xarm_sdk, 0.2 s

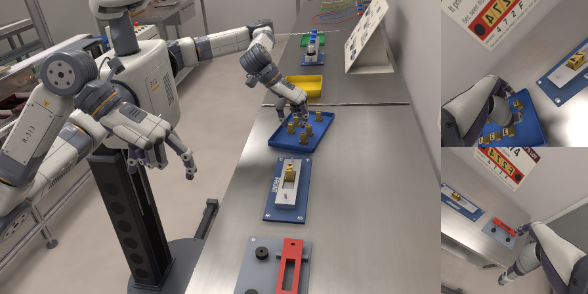R 335 -453 257, 0 0 -100, 100 0 0, 96, tips 15 -12 123, 24 105 124, 6 106 125, -10 40 66, -21 39 60. L 517 41 85, 1 1 -100, -99 13 -1, 21, tips 15 -21 124, 15 -72 125, 7 -43 74, -10 -40 66, -22 -39 60. Base. Camera 639 -942 612, -30 81 -51, 95 27 -14
right.set_servo_cartesian([335.1, -453.3, 257.0, 180.0, -0.1, 90.0])
right.set_gripper_position(850)
right.move_thumb(15.1, -12.3, 123.0)
right.move_index(23.9, 105.4, 124.4)
right.move_middle(6.1, 106.3, 125.3)
right.move_ring(-10.1, 40.2, 66.4)
right.move_little(-21.2, 38.8, 59.6)
left.set_servo_cartesian([516.5, 41.3, 85.4, -179.4, 0.5, -97.5])
left.set_gripper_position(190)
left.move_thumb(15.1, -21.5, 124.0)
left.move_index(15.2, -72.5, 125.2)
left.move_middle(6.7, -43.4, 73.6)
left.move_ring(-10.0, -40.0, 66.2)
left.move_little(-21.6, -38.9, 59.7)
base.move(0.0, 0.0, 0.0)

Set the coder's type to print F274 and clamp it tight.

right.set_servo_cartesian([335.0, -453.5, 256.8, 180.0, 0.0, 90.0])
right.move_thumb(14.9, -12.0, 123.1)
right.move_index(24.0, 105.4, 124.3)
right.move_middle(6.0, 106.3, 125.3)
right.move_ring(-10.2, 40.3, 66.1)
right.move_little(-20.9, 38.8, 59.6)
left.set_servo_cartesian([514.2, 96.8, 83.4, -179.9, 0.6, -100.0])
left.set_gripper_position(189)
left.move_thumb(15.1, -21.6, 124.0)
left.move_index(15.2, -72.3, 125.2)
left.move_middle(6.7, -43.5, 73.7)
left.move_ring(-10.0, -39.9, 65.6)
left.move_little(-21.3, -38.8, 59.7)
base.move(0.0, 0.1, 0.0)
